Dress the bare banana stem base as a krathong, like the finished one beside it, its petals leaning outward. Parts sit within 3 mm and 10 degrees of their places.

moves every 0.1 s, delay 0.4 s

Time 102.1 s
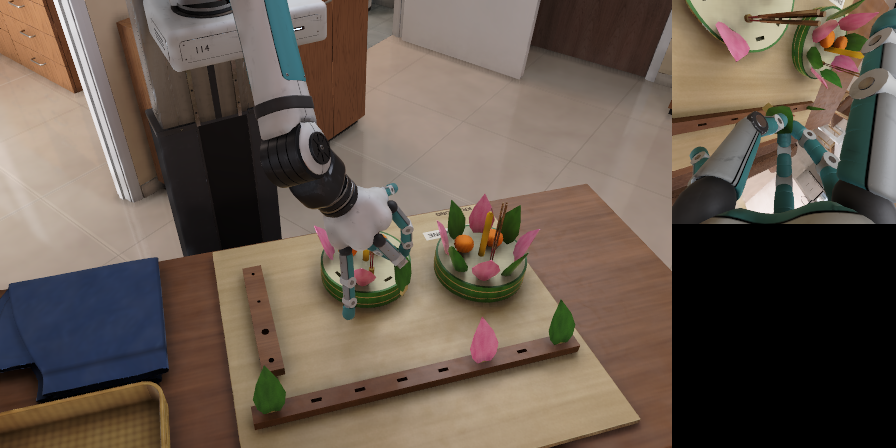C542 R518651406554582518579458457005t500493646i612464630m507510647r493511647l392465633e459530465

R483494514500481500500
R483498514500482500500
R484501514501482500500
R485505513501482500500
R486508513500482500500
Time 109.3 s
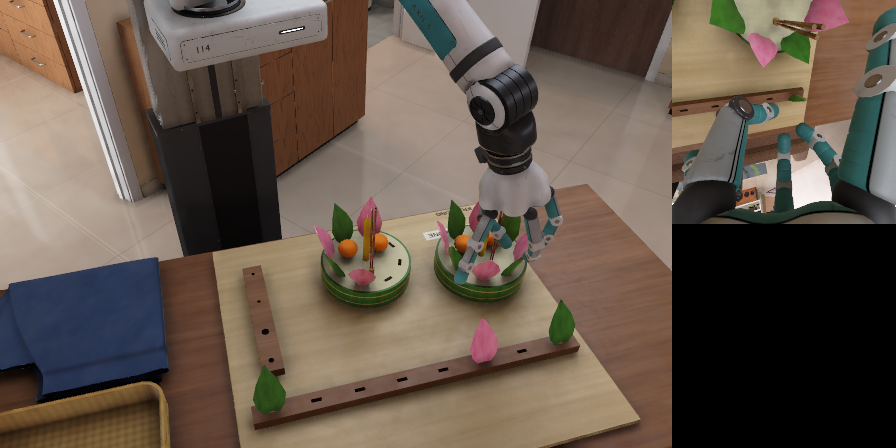C542 R574655408526596485566472431031t500477647i613463629m514519647r486519647l387463629e494544478

R516522497494517499500
R513523499494517499500
R509521502495514500500
R506517503496511500500
R502510503497507499500
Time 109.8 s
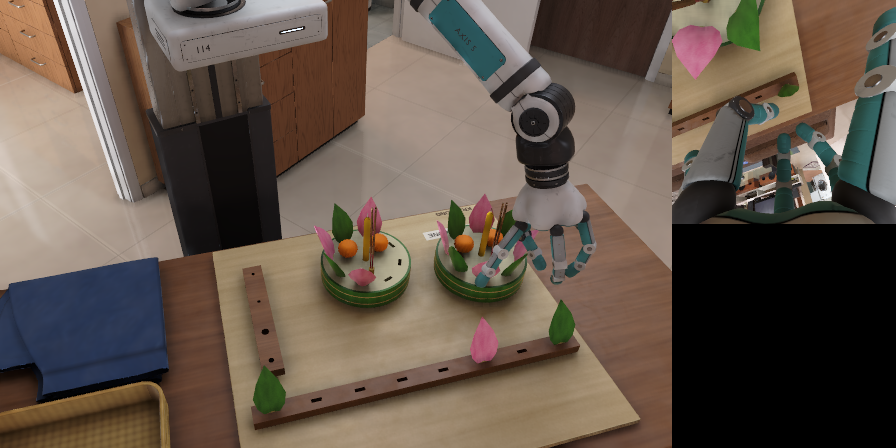C542 R585664404519593469543464417031t500477647i613463629m514519647r486519647l387463629e503561481

R500503502
hold
R498499500500500500500
hold
R498499501
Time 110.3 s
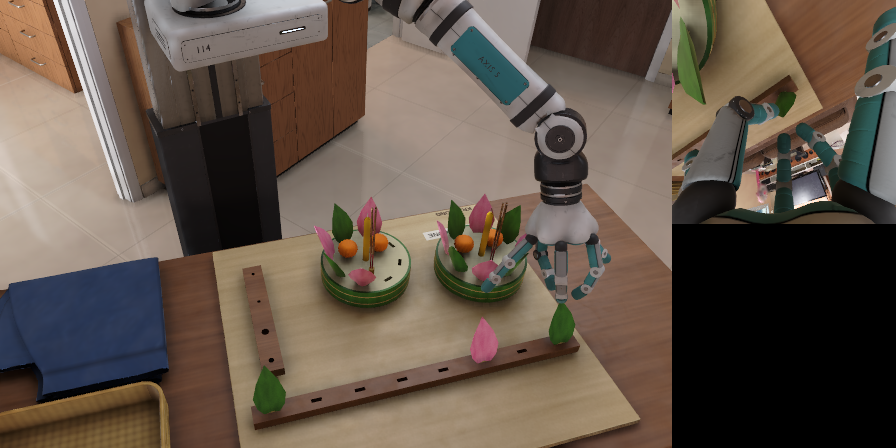C542 R590674405512590459525457413031t500477647i613463629m514519647r486519647l387463629e507571483

R498500500t500502500m499498500r501499500
R499506498500501500500t500505500m497496500r503496500
R500513495499502501500t500505500
R501514494t500505500m497496500r503496500
R501512495t500505500m497495500r503496500
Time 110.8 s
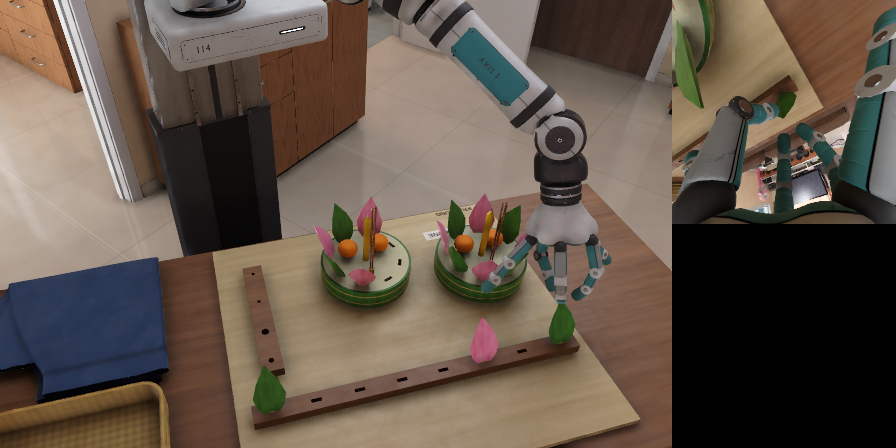C542 R590674405512591459525458413031t500477647i613463629m514519647r486519647l387463629e507572483

R499507496500500499500t500501499m499499499r501499499
R498504498t500505498i498501502m497496498r503496498l502501502
Rt500502500i501500500m498498500r501498500l499500500
Rt500503499i499500501m498497499r502498499l501500501
Rt500505498i497501503m497496498r503496498l505501504
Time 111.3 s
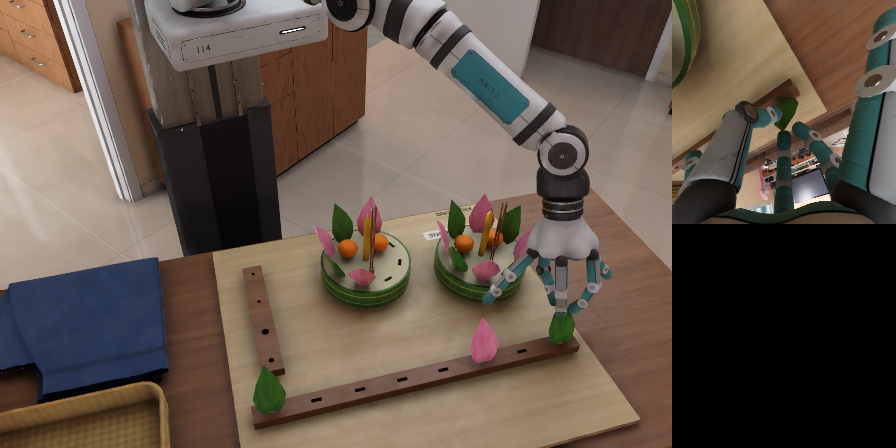C542 R591681402510590458524457413018t500484647i613463629m510514647r490514647l387463629e507586483

Rt500499500i500500499m500501500r499501500l501500500
Rt500501500i500500499m499499500r501499500
Rt500497502i502499498m501502502r499502502l494498495
Rt500500501m500499500r500500501
R497498502t500498501i503499498m501501501
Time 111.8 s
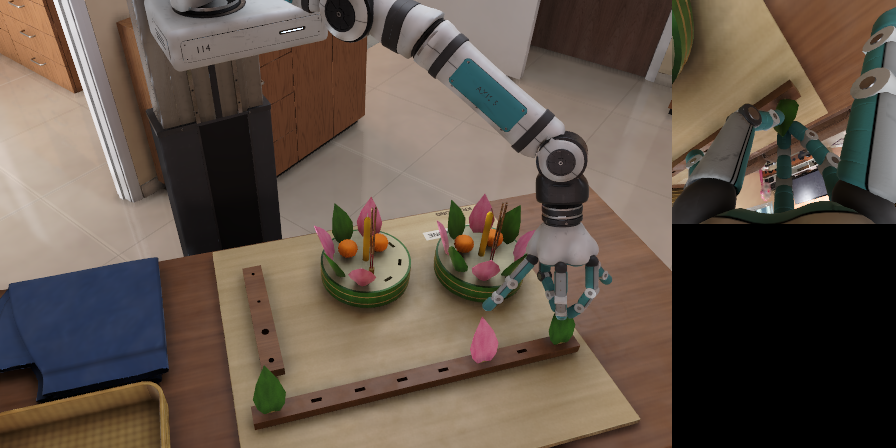C542 R591682401511590459524457413008t500489645i611464631m507510645r493510645l392465633e507587483

Ri503499497
hold
hold
Rt500504500m498497500r502498500
hold
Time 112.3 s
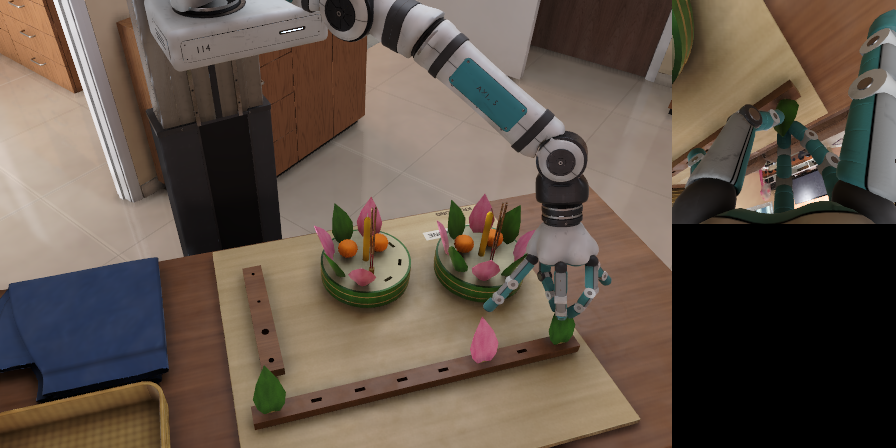C542 R591682401511590458524457413011t500486646i611464631m508511646r492511646l389464631e507586483

Rt500504500m498497499
Rt500504500m497496498r502497499
Rt500505499m496495497r503496498
hold
Rt500506498r503496498
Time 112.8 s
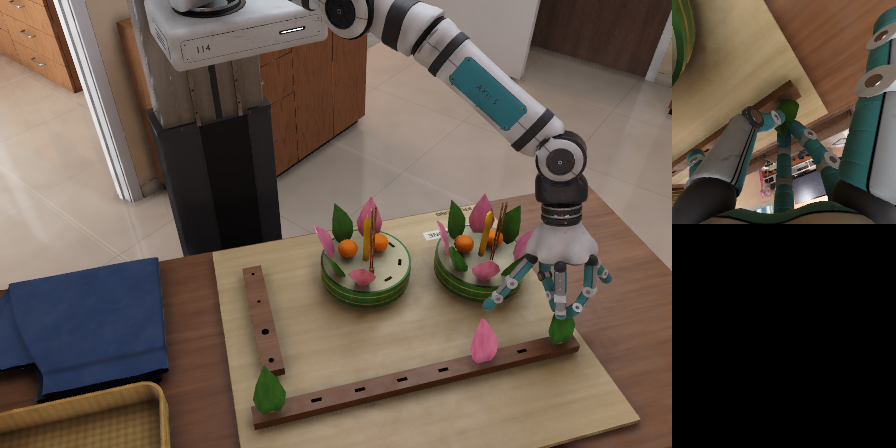C542 R591681401511590458524457413007t500490647i613463629m507509647r493510647l389464631e507586483

Rt500506498
Rt500507497
Rt500508496
Rt500508495
hold
R498497501
R498491501
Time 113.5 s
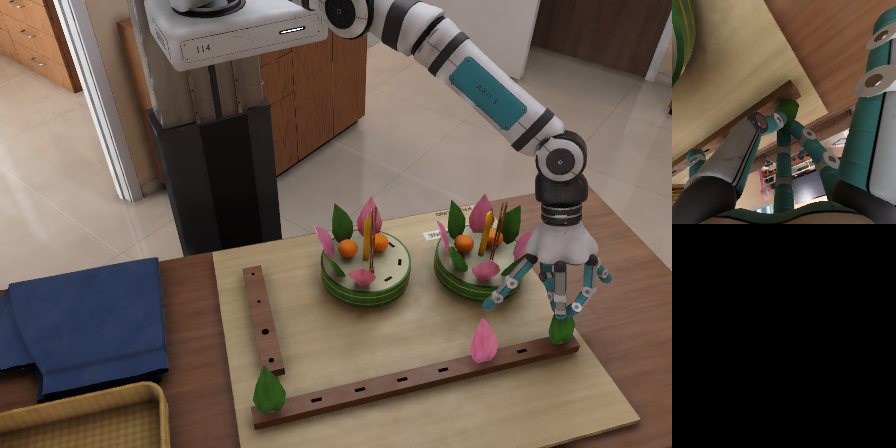C542 R591681401511590458524457413005t500492647i613463629m507509647r493509647l389464631e507586483

R498484501
R498477501
R498473501
R498481501
hold
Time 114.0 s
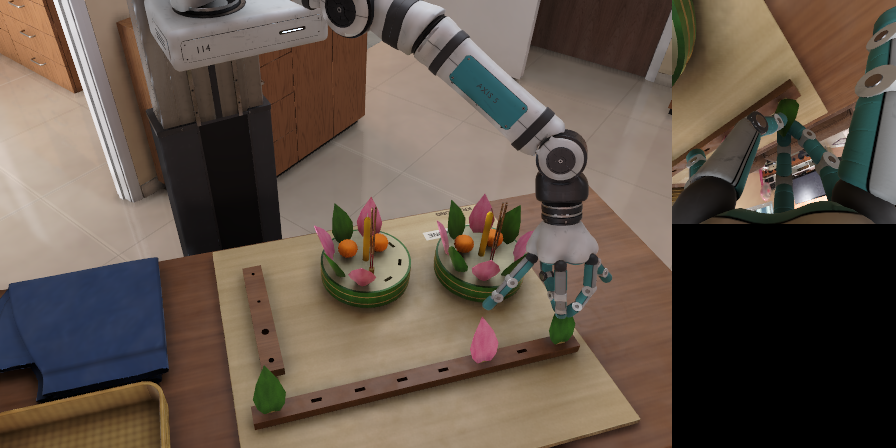C542 R591678401511590458524457413004t500492647i613463629m507510647r493510647l389464631e507582483

R498499500
hold
hold
hold
R492489506501504500500
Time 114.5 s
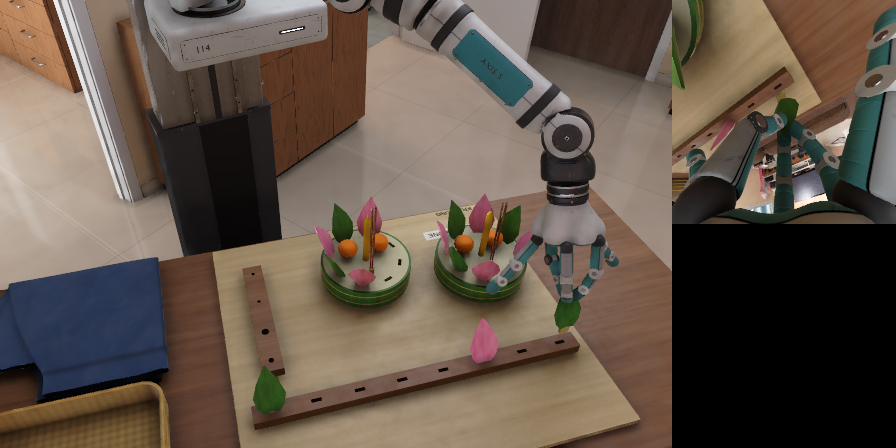C542 R591672401511590459524457413004t500493647i613463629m507509647r493510647l389464631e507576482

R485479512501509501500
R479470517502513501500
R474466520502516500500
R470463521502518500500
R468464523502518500500
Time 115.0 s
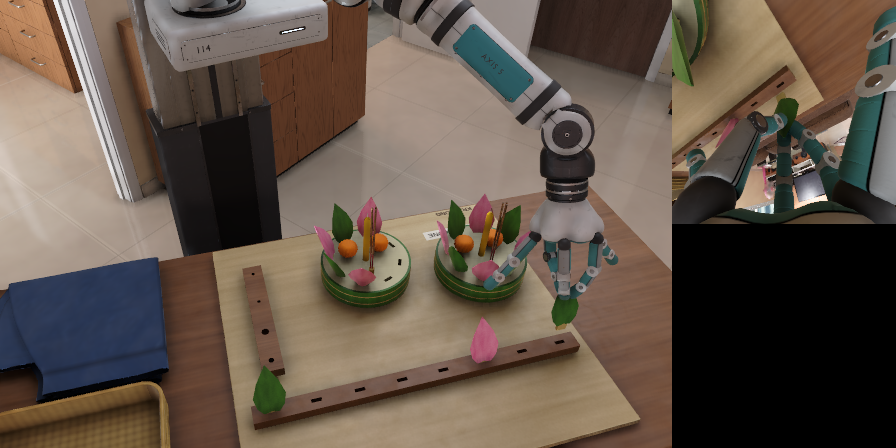C542 R587666405506591459516458411004t500493647i613463629m507509647r493510647l389464631e506568483

R468468527502518500500
R468473532502518500500
R468481537501518499500
R468487540501517499500
R469493542501517500500
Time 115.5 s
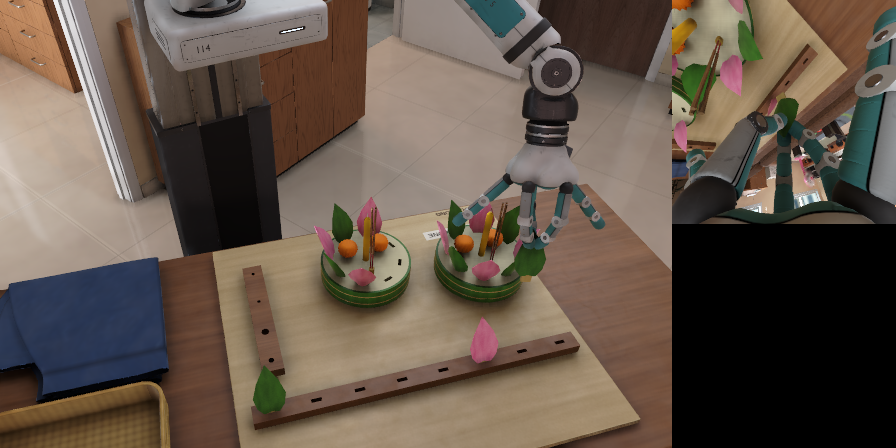C542 R572649416495592461489461409004t500493647i613463629m507509647r493510647l389464631e501541490

R469498542500516500500
R466503540500516500500
R464507537500517501500
R464514530500517501500
R466523523500517502500
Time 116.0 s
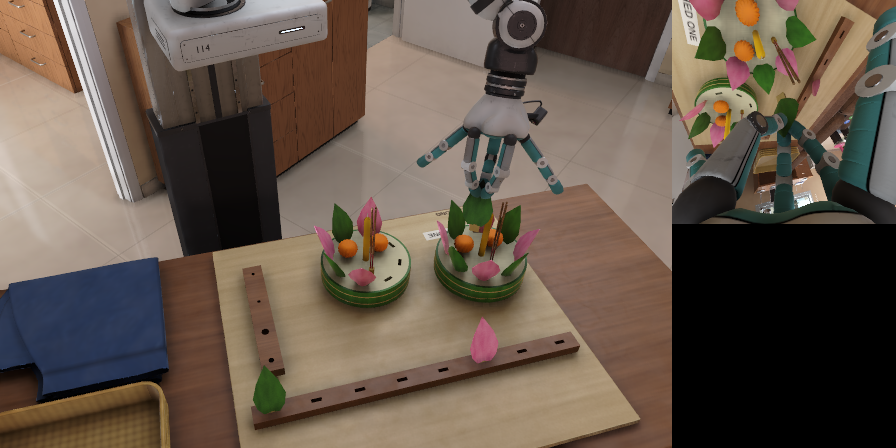C542 R555644437485592465460462417004t500493647i613463629m507509647r493510647l389464631e494523500

R470532514500518502500
R476538507499517503500
R482536502499515503500
R488530501500512502500
R493518501500507501500
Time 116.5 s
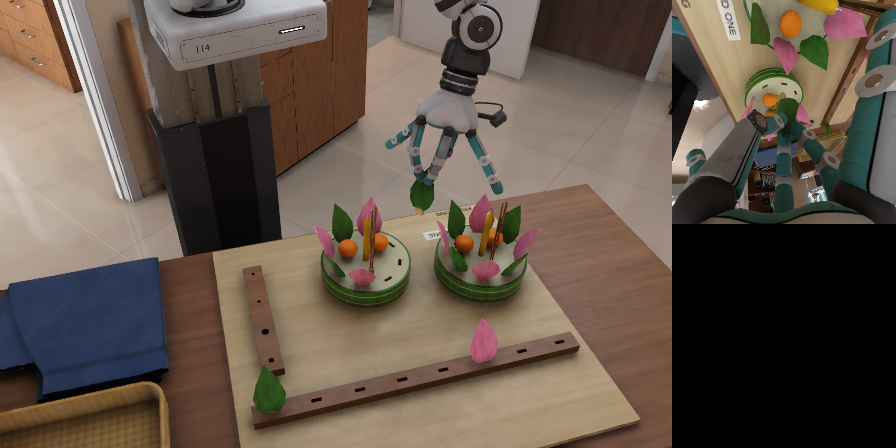C542 R535656452472592472434460437004t500493647i613463629m507509647r493510647l389464631e493521502

R496506501
hold
hold
hold
hold
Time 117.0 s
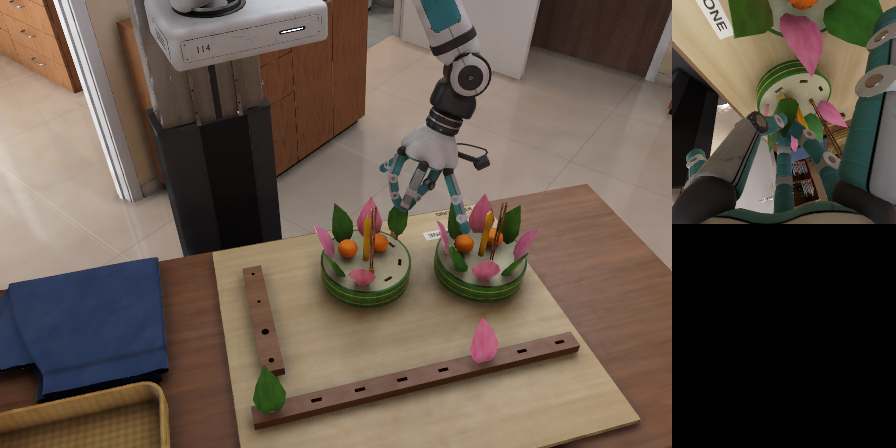C542 R531668452465590476427457447004t500493647i613463629m507509647r493510647l389464631e498530498

hold
R499500500
hold
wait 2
R498504500
R498509501
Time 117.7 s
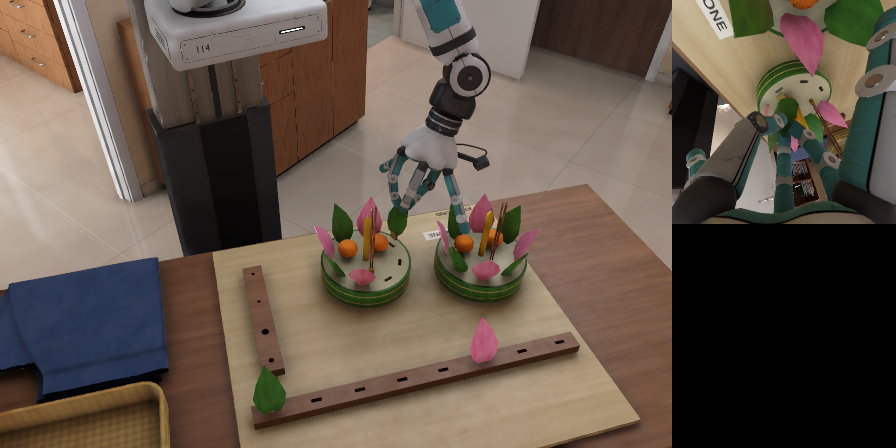C542 R531668452465590476427457447004t500493647i613463629m507509647r493510647l389464631e498530498

R497509501
R497505500499500499500
R497504500
R497504500
R498505500
R498506500
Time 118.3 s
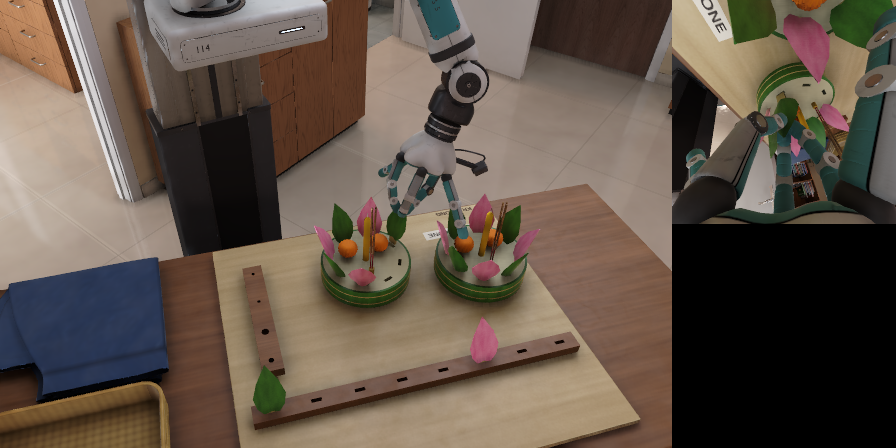C542 R530671452465590476427457447004t500493647i613463629m507509647r493510647l389464631e500532497

R499505500
R499503500
hold
hold
hold
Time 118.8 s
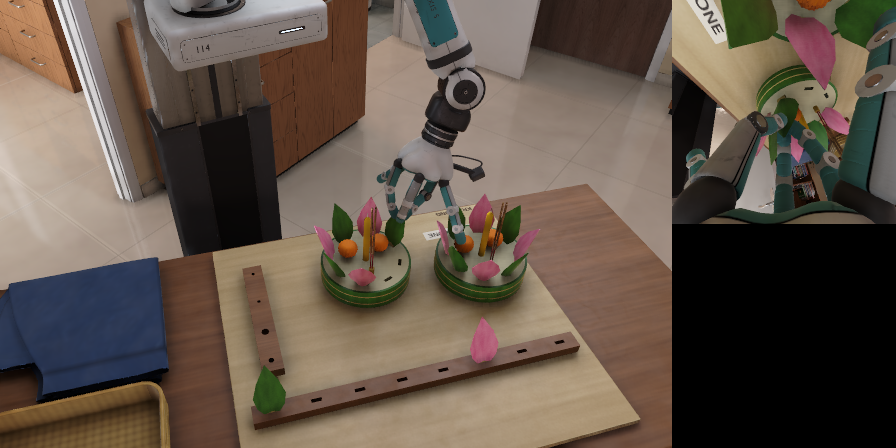C542 R530675452465590475426457447004t500493647i613463629m507509647r493510647l389464631e501534496

Rt500501500m498498499r501498499l499500499
Rt500499500m500499500r500499500l499500500
Rm500501500r500501500
Rt500500499m501501500r499501500
Rt500500499l500499500
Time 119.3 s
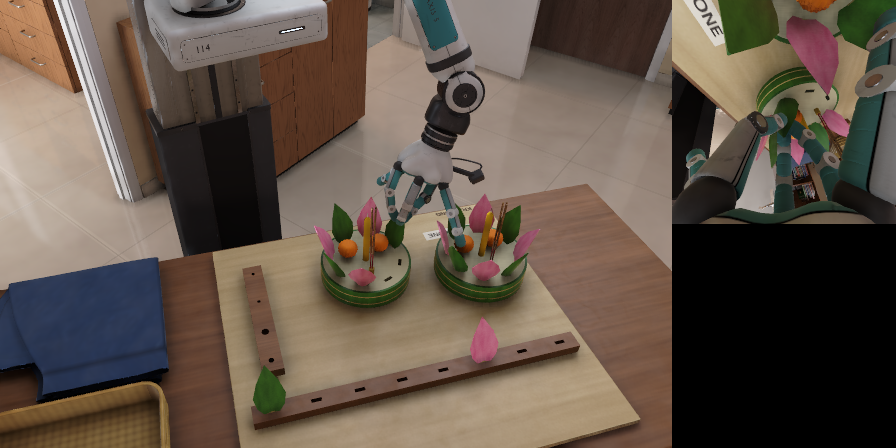C542 R530675452465590475426457447005t500492647i613463629m507510647r493510647l389464631e501534496

R499498500t500499500m501501500r499501500
R500495501t500495500m503504500r497504500
R501491502t500490500m504506499r495507499l499500500
R503485505t500488499m506508499r494508499
R505478504500499500500t500490500
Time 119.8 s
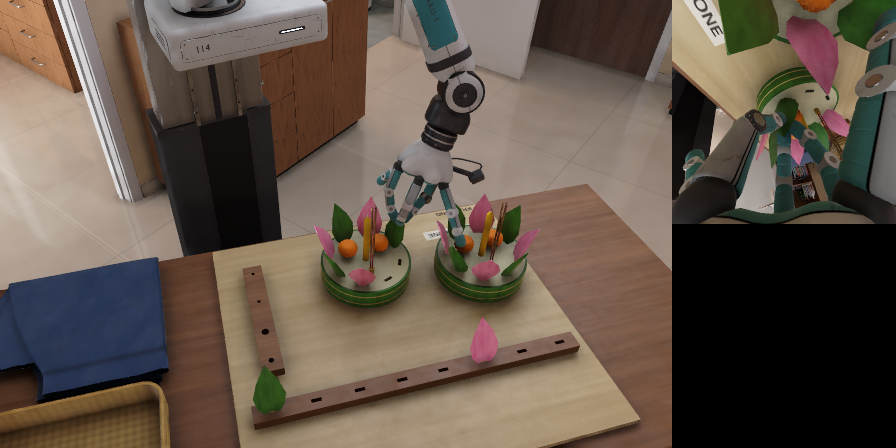C542 R530675452465590475426457447009t500490647i613463629m508511648r492511647l388463630e501534496

R505471496500495499500m503504500l499500499
R503468485500490498500
R499474474500486497500
R497483466500484497500l498499498
R500487462500483496500
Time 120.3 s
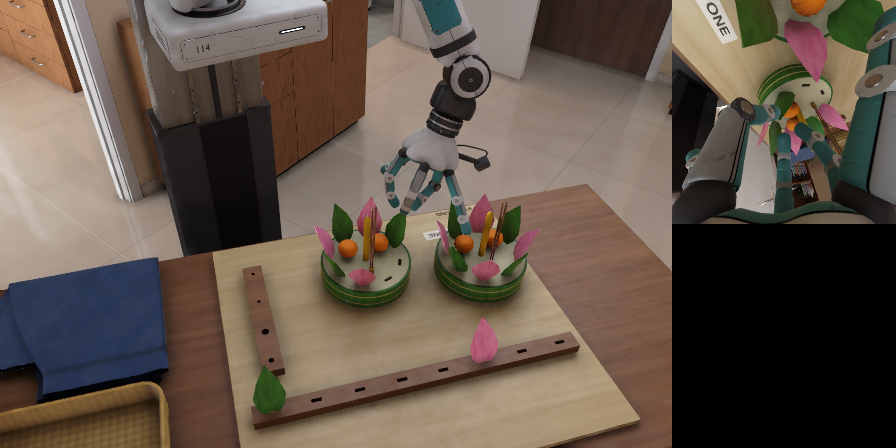C542 R532666452467591474428458445030t500477647i613463629m514519646r486519646l389464631e498528499

R505489463500483496500
R512491465499482496500l499500499
R518494467499482497500
R522498470500482498500
R524503473501483498500l498500498
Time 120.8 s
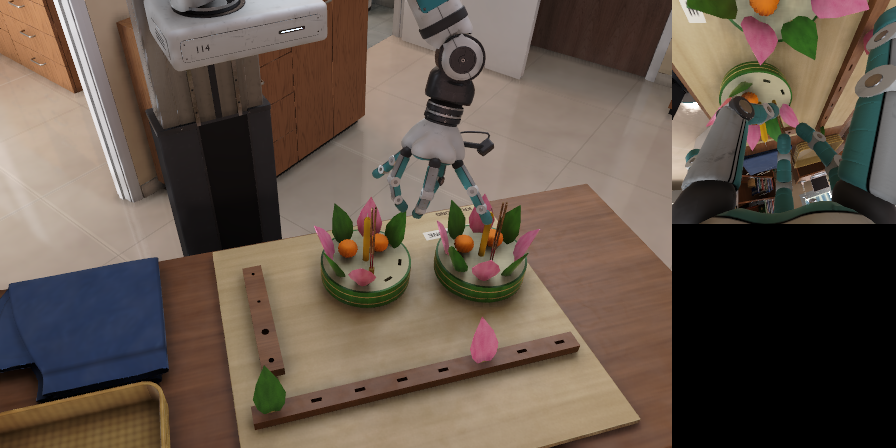C542 R534656434482592467445462426031t500477647i613463629m514519647r486519646l388463630e490522495

R520506475500483498500
R514508475500482498500
R505509474499482498500l497499497
R499511473498482499500
R497513474498482499500
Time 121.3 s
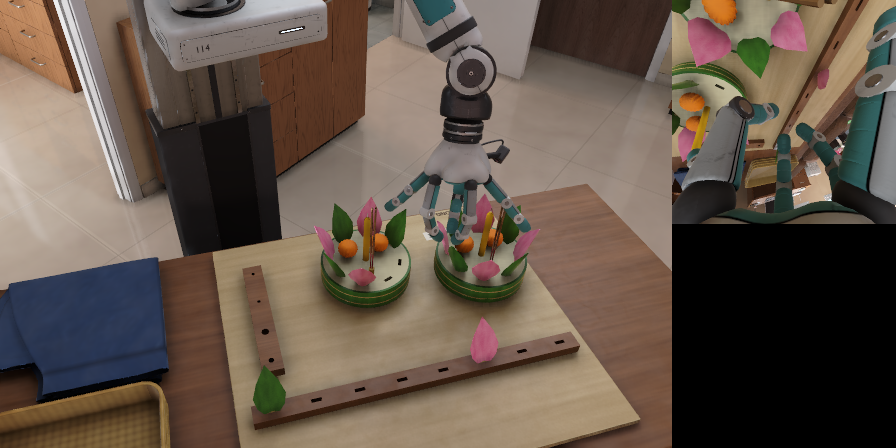C542 R547657417497593464471464411031t500477647i613463629m514519647r486519646l389464631e491529488

R498516476498482499500
R502518478497483500500l498499498
R507520482496484501500
R512519486496486501500
R514516491497488501500l500500499
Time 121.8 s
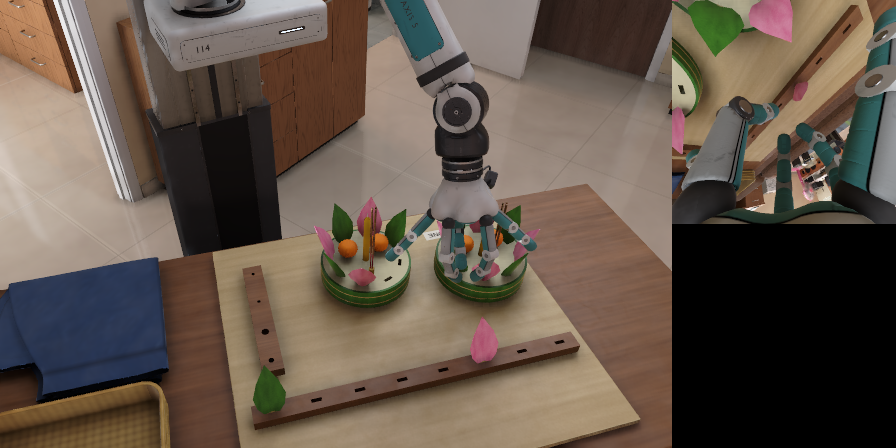C542 R549664403511592463503463407031t500477647i613463629m514519647r486519646l388464630e489536479

R509509495498493501500
R503503499
Rl499500500
Rl500500501
Rl500500501
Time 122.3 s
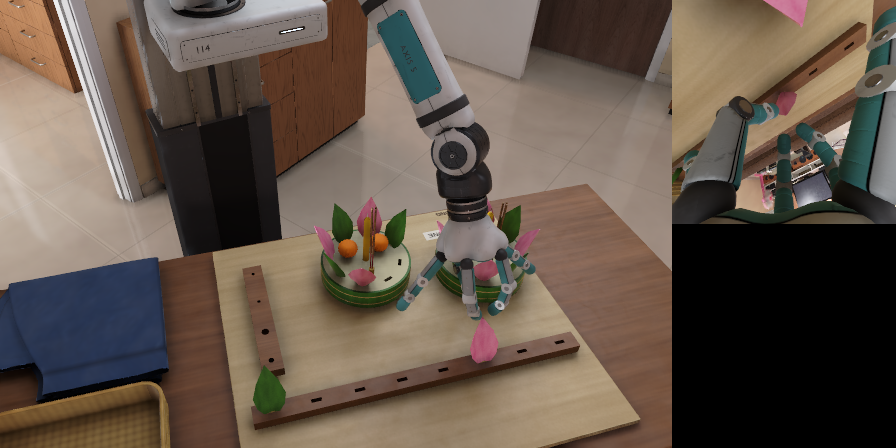C542 R555674395518591461525458413031t500477647i613463629m514519647r486519646l388464629e492548474

hold
R499500500t500502500m499499500r501499500
R500506497t500505500m497496500r503496500
R501513495499501500500t500505500r505493500
R501515494t500505500m497496500r503496500
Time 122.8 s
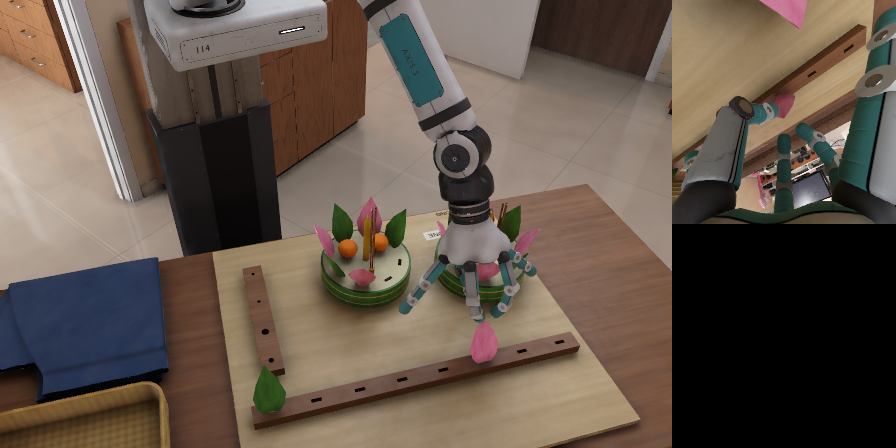C542 R555674396518590461525458413031t500477647i613463629m514519647r486519646l387463629e492548474

R501512495t500505500m497496500r503496500
R499508496t500503500m498498500
R499504498t500504498i499501501m498497498r502497498
Rt500501500i500501500m499499500r501499500
R499499500t500502499m499499499r501499499
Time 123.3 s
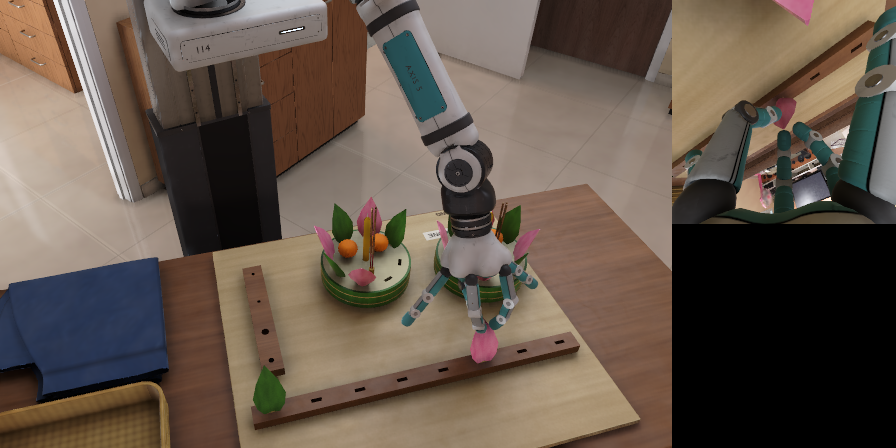C542 R557680393517590461524457413019t500483647i613463629m511515647r490514647l388464630e493555473

R499498500t500504498i498501502m498497499r502497499l501500501
Rt500508495i494501505m496494496r504494496l504501504
Rt500508495m495494496r504494496l508502506
Rt500505497i494502505l507502506
Rt500504500m498498500r502498500
Rl502501502
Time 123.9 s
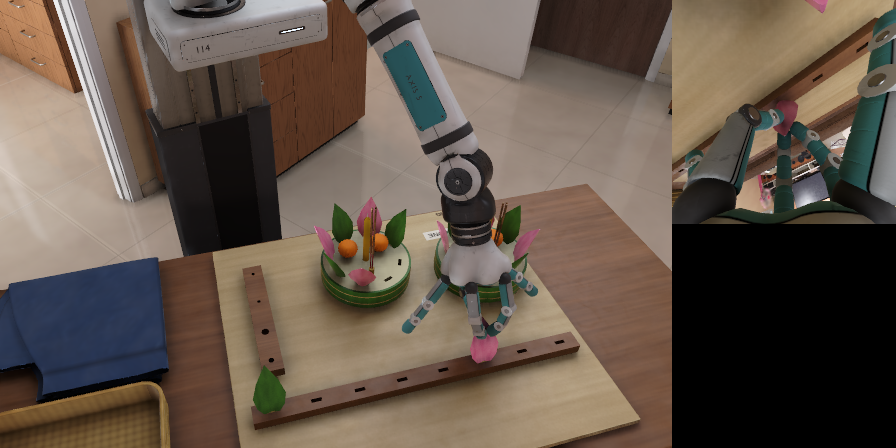C542 R557682392518590461524457413008t500489644i611464631m508511645r493510645l389464631e493556472

Ri499500501
Rm498498500r502498500
hold
hold
hold
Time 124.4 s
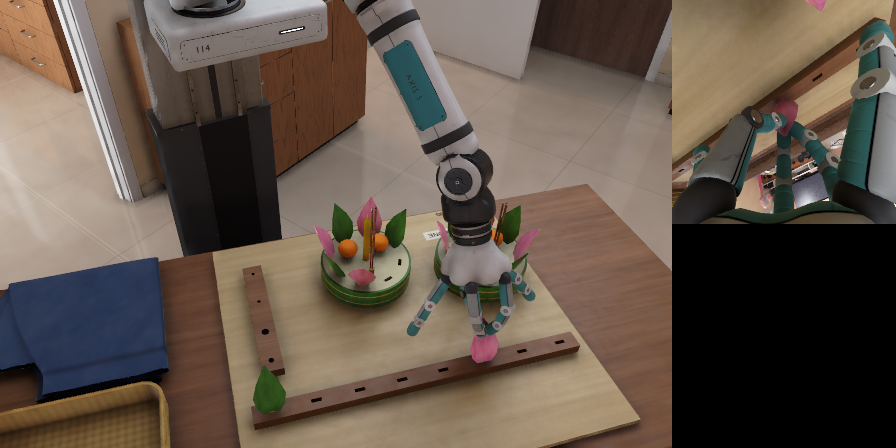C542 R557682392518590460524457413006t500492645i605466636m507510646r493510645l396466637e493556472

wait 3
R499493501
R499485501
R499476500
R498474501
R498482500
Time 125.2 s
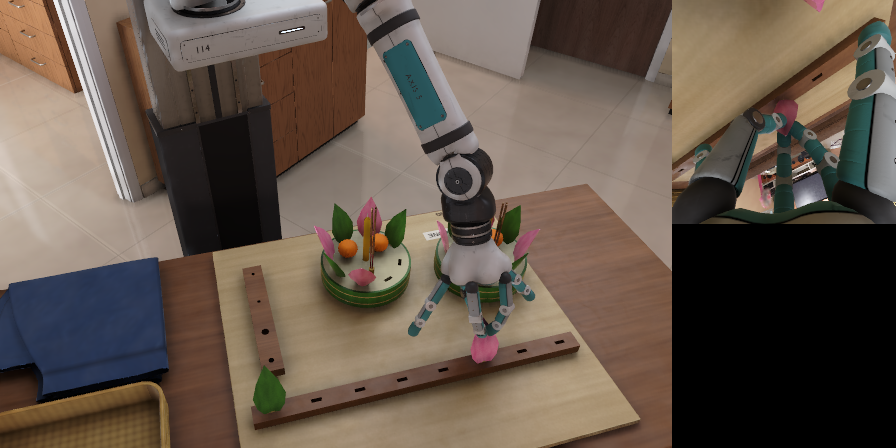C542 R557681392518590460524457413006t500492645i605466636m507510647r493510646l396466637e493555472

R499493500
hold
R499499501
R497499501
R495497500500504500500
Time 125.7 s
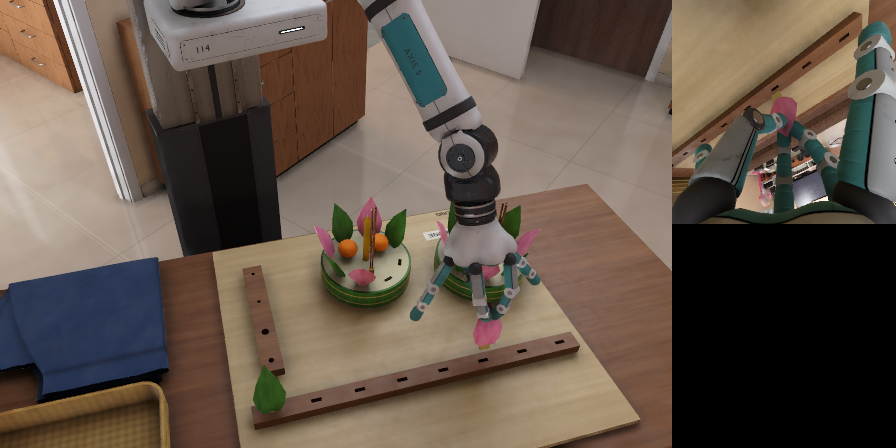C542 R557671392518590460524457413006t500492645i605466636m507510647r493510646l396466637e492549474

R491495499500509500500
R488494499500513500500
R486494499501515501500
R486493501501517501500
R487493503500518501500
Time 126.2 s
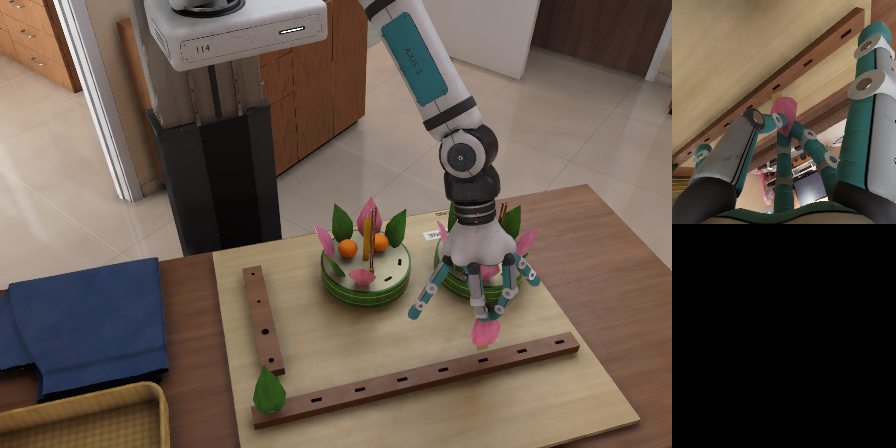C542 R555671392515590460518457411006t500492645i605466636m507510647r493510646l396466637e492548474

R488494506500518501500
R489494507500518501500
R491494509499518501500
R492495511499518501500
R492495513499518501500
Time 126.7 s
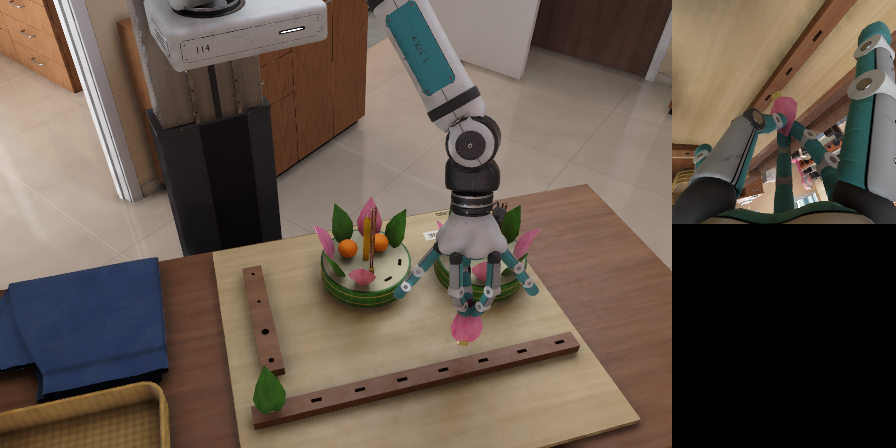C542 R548668393500591458490458410005t500492645i605466636m507510647r493510646l396466637e492546475

R492495514499518501500
R493495515500518501500
R494496516500518501500
R494496516499518501500
R494497517499518501500
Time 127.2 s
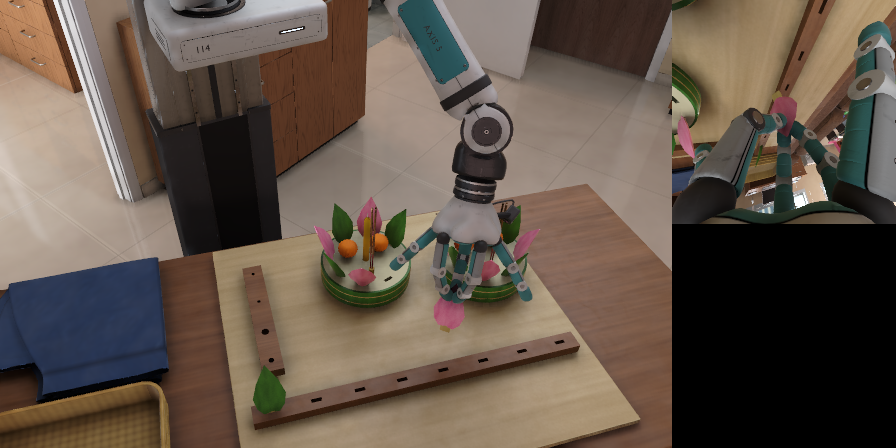C542 R543666400483590460458456420005t500492645i605466636m507510647r493510646l396466637e495545479

R494497518499518501500
R494497518499518502500
R494497517500518502500
R495498518500518501500
R495498518499517501500
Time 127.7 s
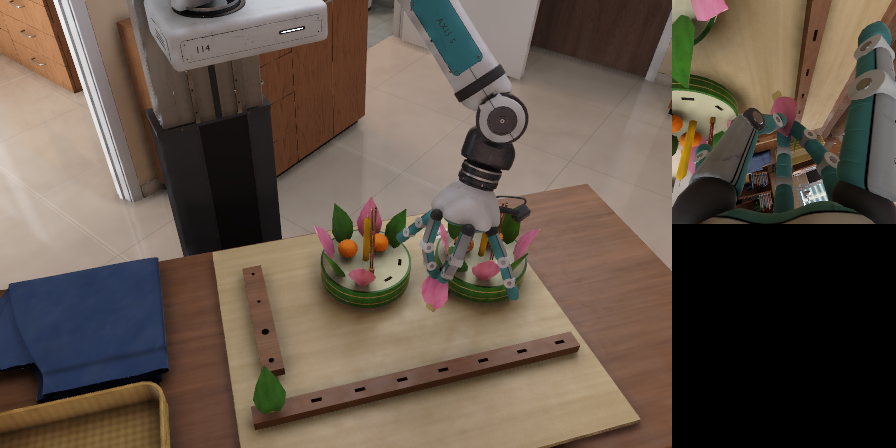C542 R540664409468589467434454440005t500492645i605466636m507510647r493510646l396466637e497546481

R494499519499517501500
R494500519499518501500
R495501519499518501500
R496502520499518501500
R496503520499518501500
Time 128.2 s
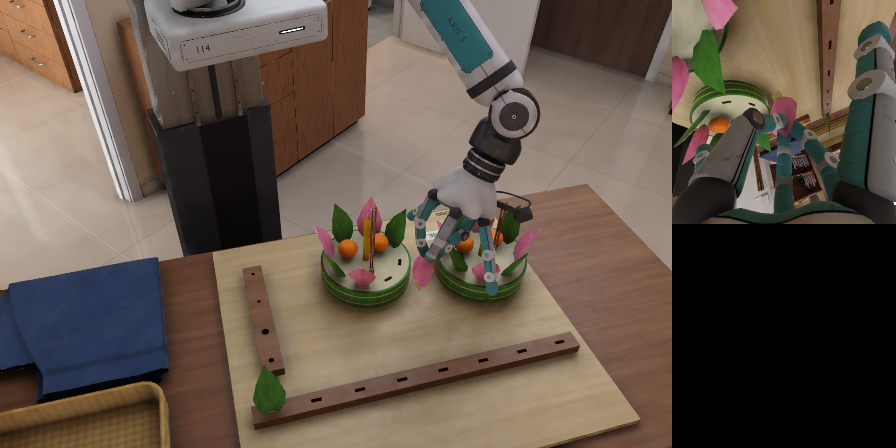C542 R537664419457588478419452466005t500492645i605466636m507510647r493510646l396466637e499547483

R496504520500518501500
R497505520500517501500
R497506518499514501500
R497505515499511500500
R498502510500507500500
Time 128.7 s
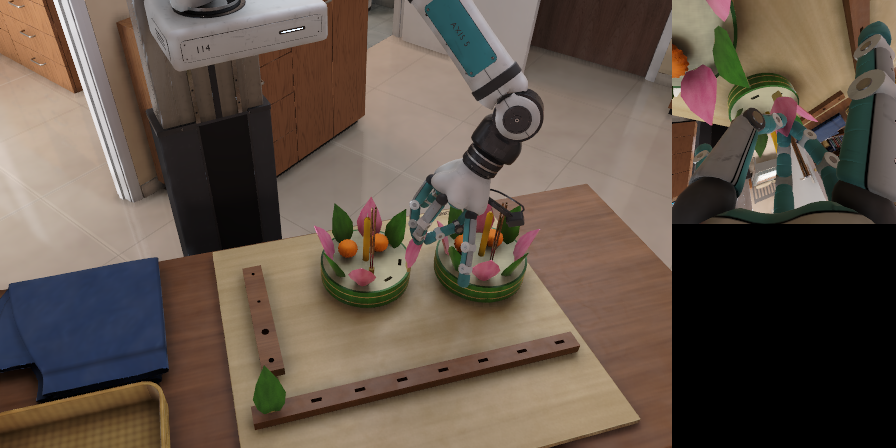C542 R536665429450586492414450493005t500492645i605466636m507510647r493510646l396466637e501550484

hold
R498500501500501500500
hold
hold
R499498500
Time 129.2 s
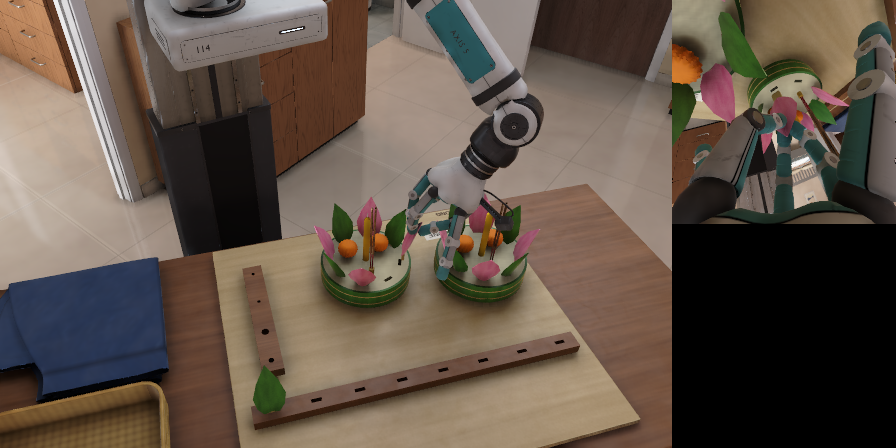C542 R535668436449586500414449509005t500492645i605466636m507510647r493510646l396466637e502551484

R499499500
R499503501
R498508501
R497508501
R497506501
R497504501
R497504501
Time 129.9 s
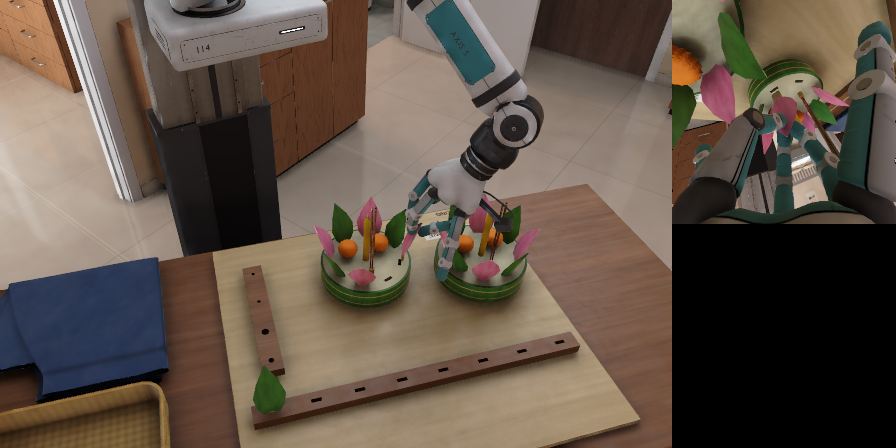C542 R535669436449586500414449509005t500492645i605466636m507510647r493510646l396466637e502553484

R498505501
R498505501
R498504500
R498503500
R499502501
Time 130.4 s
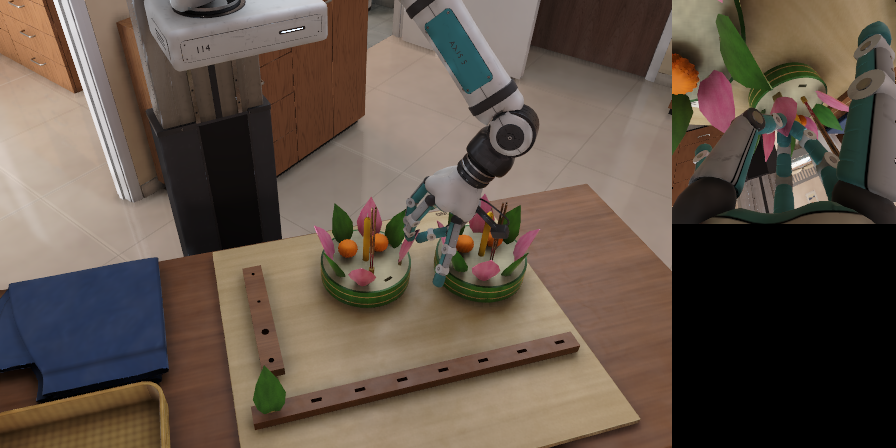C542 R534673436449586500415449509005t500492645i605466636m507510647r493510646l396466637e503554483

R499500501
hold
hold
Rt500501499m499499499r501499499
R499498500t500499500m500499500r501500500
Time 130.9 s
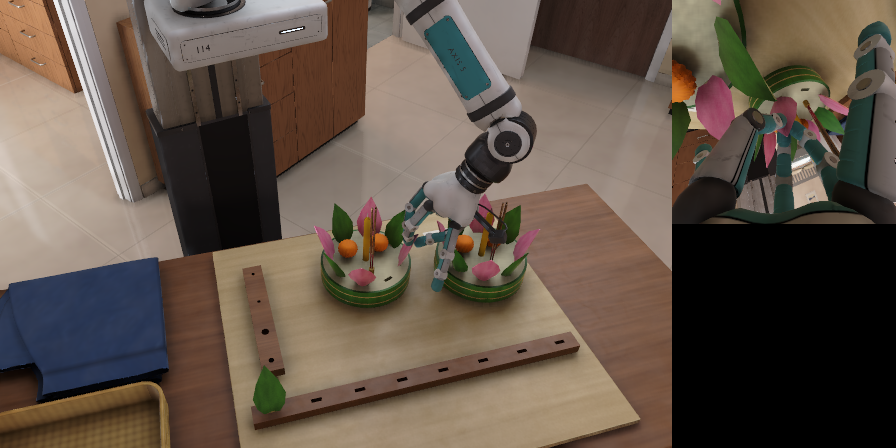C542 R534675436449586500415449509005t500492645i605466636m507510647r493510646l396466637e503556483

Rm500501500r500501500
Rm501501500r499501500
Rt500499500r499501500
R498498501m501502500r499501500
R499496501t500495500m503504500r497504500l499500500
R501492500t500490501i504499497m505507500r495507500l495499496
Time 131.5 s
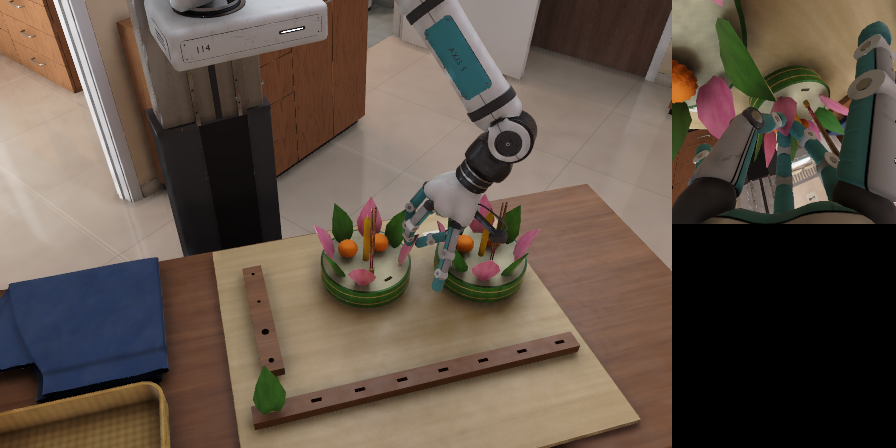C542 R534675436449586500414449509008t500490645i605466636m508511647r493510647l396466637e503556483

R505484499t500488501i506498495m505507500r495507500l494498495
R507476498500499500500i506498495l496499496
R503469490501495501500t500495501i504499496l496498496
R496467482503489501500r499502500l496498496
R487473476504485501500i502499498r499501500
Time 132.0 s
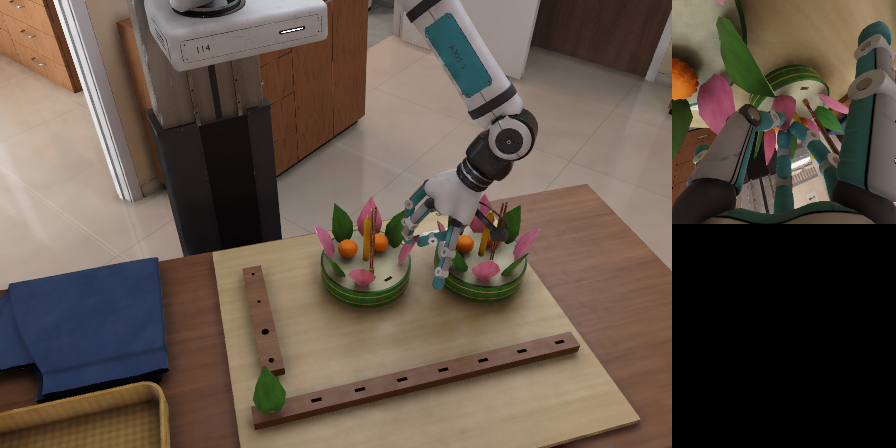C542 R535673436449586500414449509019t500484645i607465634m511515646r489515646l394466636e503554484

R480480475505484502500i504499496
R477485477505483503500i504499496
R475487479504482503500l499500499
R473490482504482504500i503499497
R471493485504483504500i502499498
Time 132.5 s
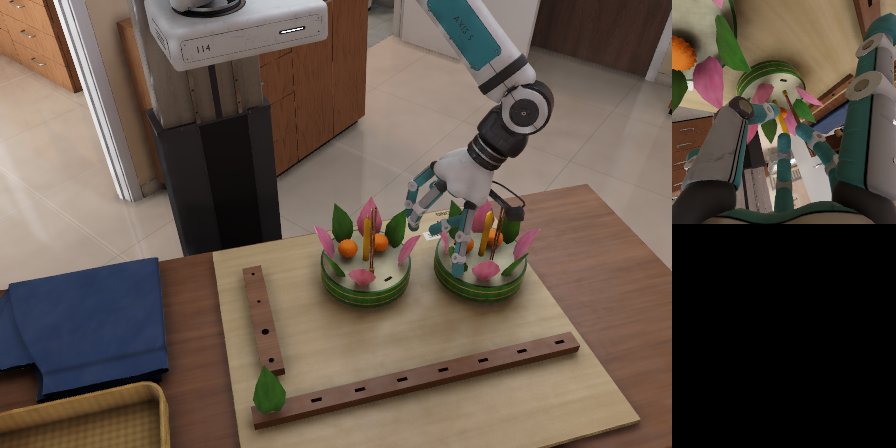C542 R532657426448585494416447488031t500477647i611464631m514519647r486519646l388463630e499547483

R470496485504483504500
R470498485504482504500i502499497
R470502484504482504500
R471504482504483504500
R471507481504483503500i504499496
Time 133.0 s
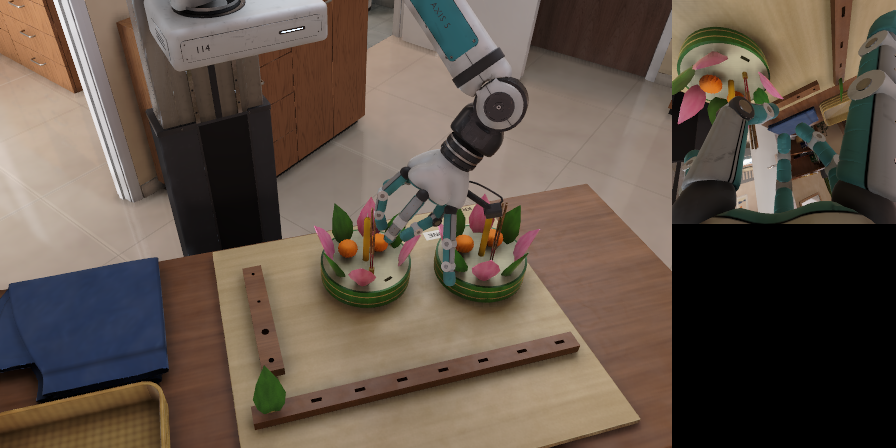C542 R520653416446583484427445460031t500477647i611464631m514519647r486519647l387463629e492539481

R473508480504482503500i504499496
R473509480503482504500
R474511479503483504500
R475512478504483503500
R475512478504483503500
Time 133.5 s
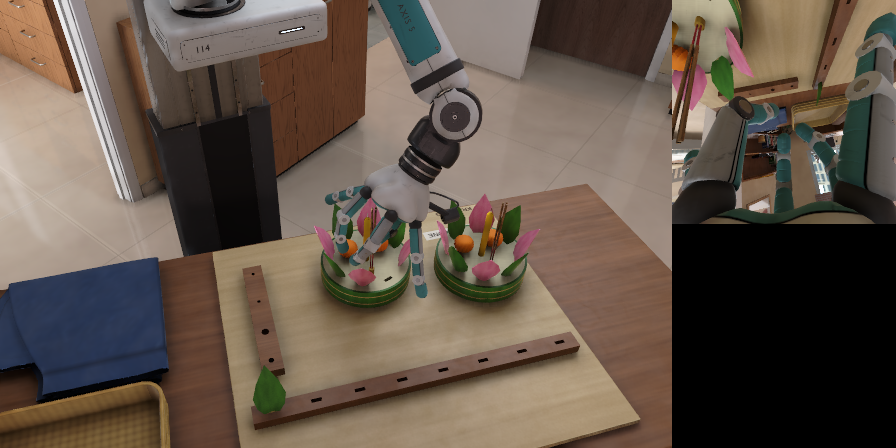C542 R504656405447581473449444434031t500477647i610464632m514519647r486519647l387463629e486535477

R474512478504482504500
R474513477504482504500
R475514477504483504500
R475514477504483503500
R475513477504483503500
